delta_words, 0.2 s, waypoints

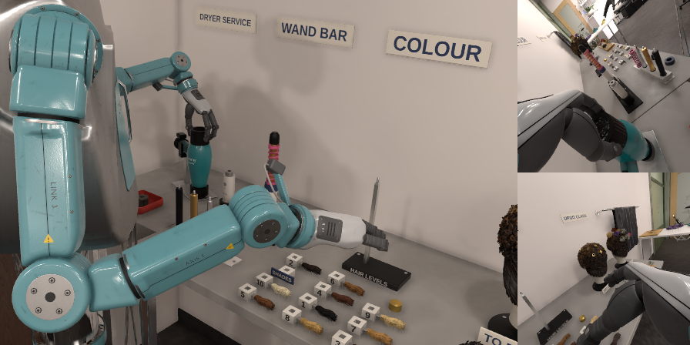R 170 410 782, 27 55 79, 95 -4 -30, 96, tips 15 -12 123, 21 106 124, 4 106 125. L -158 483 1528, 0 100 0, -82 0 57, 51, tips 15 -13 125, 21 -78 125, 3 -80 125. Base. Camera 1447, 2 36 93, 100 -5 0

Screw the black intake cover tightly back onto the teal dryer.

R right 0 L left 2 up 1 away 2 cw 15 close 15t501467492i500520496m501512497 B500500500
